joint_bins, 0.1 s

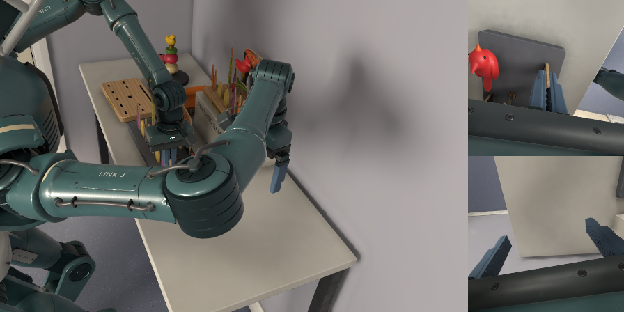R joints 121 54 -110 96 -72 93 -141, 468 -293 240, 0 0 -100, 0 100 0, 110. L joints 116 0 -128 96 -62 54 -20, 404 -25 76, -1 0 -100, -99 12 1, 3. Torso joints 355. Base. Camera 15 -776 783, 49 61 -62, 82 -56 10

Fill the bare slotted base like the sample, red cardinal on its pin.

128 128 128 128 128 128 128 255 132 131 132 129 131 133 127 1 128 128 128 128
